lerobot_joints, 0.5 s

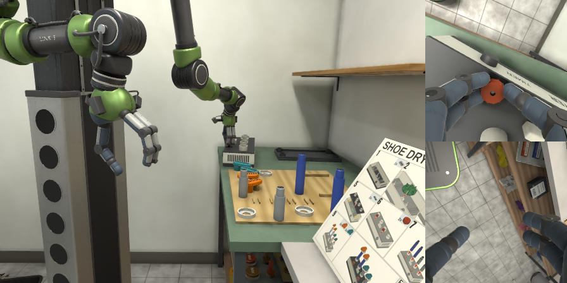R joints -1 -46 139 0 -111 1, 199 -219 239, 37 0 -93, 93 0 37, 60, tips 0 -39 145, 12 38 146, -12 38 146. L joints 77 5 76 -35 -59 -118, 130 666 94, 0 -2 -100, -59 81 -1, 16, tips 0 15 144, 12 -15 146, -12 -19 147. Torso joints 839. Base. Camera 520 -685 396, -32 93 -21, 94 33 1
{"right_j1.pos": -0.9, "right_j2.pos": -45.8, "right_j3.pos": 138.9, "right_j4.pos": 0.3, "right_j5.pos": -111.4, "right_j6.pos": 0.9, "right_grip.pos": 47, "right_thumb_x.pos": 0.0, "right_thumb_y.pos": -39.1, "right_thumb_z.pos": 145.1, "right_index_x.pos": 11.5, "right_index_y.pos": 37.6, "right_index_z.pos": 146.3, "right_middle_x.pos": -11.5, "right_middle_y.pos": 37.6, "right_middle_z.pos": 146.3, "left_j1.pos": 76.7, "left_j2.pos": 5.2, "left_j3.pos": 75.6, "left_j4.pos": -34.9, "left_j5.pos": -58.7, "left_j6.pos": -118.0, "left_grip.pos": 12, "left_thumb_x.pos": 0.0, "left_thumb_y.pos": 15.2, "left_thumb_z.pos": 144.4, "left_index_x.pos": 11.5, "left_index_y.pos": -15.5, "left_index_z.pos": 146.2, "left_middle_x.pos": -11.5, "left_middle_y.pos": -19.4, "left_middle_z.pos": 146.8, "t1.pos": 838.6, "forward.pos": 0.0, "left.pos": 0.0, "turn_left.pos": 0.0}

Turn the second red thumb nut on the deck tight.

{"right_j1.pos": -0.8, "right_j2.pos": -45.7, "right_j3.pos": 138.8, "right_j4.pos": 0.3, "right_j5.pos": -111.4, "right_j6.pos": 0.8, "right_grip.pos": 48, "right_thumb_x.pos": 0.0, "right_thumb_y.pos": -39.6, "right_thumb_z.pos": 144.9, "right_index_x.pos": 11.5, "right_index_y.pos": 37.4, "right_index_z.pos": 146.4, "right_middle_x.pos": -11.5, "right_middle_y.pos": 37.4, "right_middle_z.pos": 146.4, "left_j1.pos": 82.2, "left_j2.pos": 1.1, "left_j3.pos": 80.0, "left_j4.pos": -6.0, "left_j5.pos": -41.0, "left_j6.pos": -170.7, "left_grip.pos": 1, "left_thumb_x.pos": 0.0, "left_thumb_y.pos": 7.7, "left_thumb_z.pos": 141.9, "left_index_x.pos": 11.5, "left_index_y.pos": -8.4, "left_index_z.pos": 143.7, "left_middle_x.pos": -11.5, "left_middle_y.pos": -9.2, "left_middle_z.pos": 143.4, "t1.pos": 838.7, "forward.pos": 0.2, "left.pos": -0.1, "turn_left.pos": 0.0}
